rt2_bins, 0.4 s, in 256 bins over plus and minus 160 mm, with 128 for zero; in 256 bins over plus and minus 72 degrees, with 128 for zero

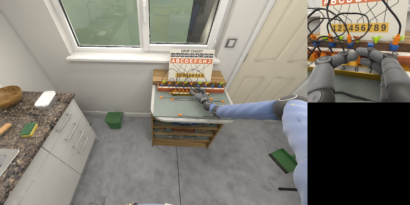R 1074 -369 903, 97 15 -20, 13 -99 -10, 0, tips 0 -13 159, 15 2 159, -15 14 161. Base. Camera 132 -4 1714, 69 2 -73, 2 -100 0

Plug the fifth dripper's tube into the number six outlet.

0 130 128 136 128 128 128 255 128 128 128 128 128 128 128 128 128 128 128 128
